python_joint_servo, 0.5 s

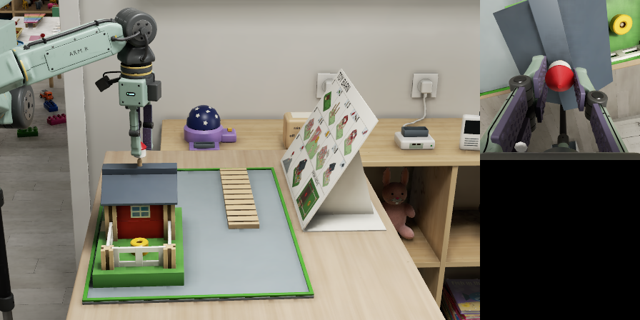R joints 86 109 -65 116 118 -103 40, 576 -149 225, 0 0 -100, -5 -100 0, 27. Torso joints 605. Base. Camera 971 -1671 815, -11 92 -37, 99 13 2
arm.servo_j([1.504, 1.899, -1.129, 2.021, 2.065, -1.796, 0.703])
arm.gripper.move(0.027)
torso.move(0.605)
base.move(0.000, 0.000, 0.000)

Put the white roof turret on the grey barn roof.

arm.servo_j([1.510, 1.883, -1.144, 2.042, 2.047, -1.783, 0.707])
arm.gripper.move(0.000)
